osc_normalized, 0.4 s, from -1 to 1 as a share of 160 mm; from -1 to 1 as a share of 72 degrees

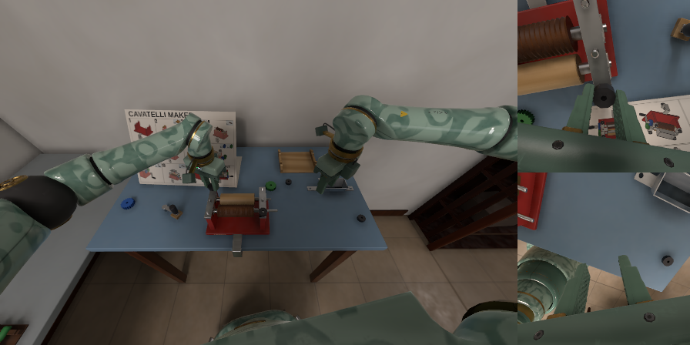R 405 -262 196, 0 2 -100, 42 -91 -1, 36. L 523 72 130, 0 0 -100, 57 82 0, 24. Base. Camera 145 -15 589, 66 -13 -74, -19 -98 0

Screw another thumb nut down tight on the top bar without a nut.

[0.000, 0.000, 0.000, 0.000, 0.000, 0.000, 0.35, 0.003, -0.002, -0.037, 0.000, 0.000, 0.000, 1.00, 0.000, 0.000, 0.000]
